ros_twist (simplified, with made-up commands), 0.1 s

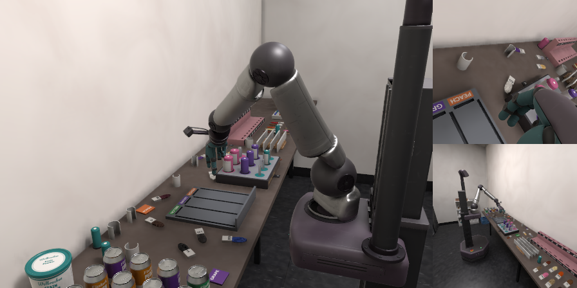R 476 -191 146, 0 1 -100, 48 -88 0, 53, tips 15 13 124, 24 81 126, 6 81 125, -10 40 66, -22 39 59. Base. Camera 55 900 642, 33 -89 -33, -94 -34 -3

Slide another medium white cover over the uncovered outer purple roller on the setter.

twist: {linear: {x: 0.054, y: 0.173, z: -0.025}, angular: {x: 0.00, y: 0.01, z: 0.67}}
gripper: {position: 0.053}
thumb: {thumb_x: 0.000, thumb_y: 0.000, thumb_z: 0.000}
index: {index_x: 0.000, index_y: 0.000, index_z: 0.000}
middle: {middle_x: 0.000, middle_y: 0.000, middle_z: 0.000}
ring: {ring_x: 0.000, ring_y: 0.000, ring_z: 0.000}
little: {little_x: 0.000, little_y: 0.000, little_z: 0.000}
cmd_vel: {linear: {x: 0.000, y: 0.000}, angular: {z: 0.00}}
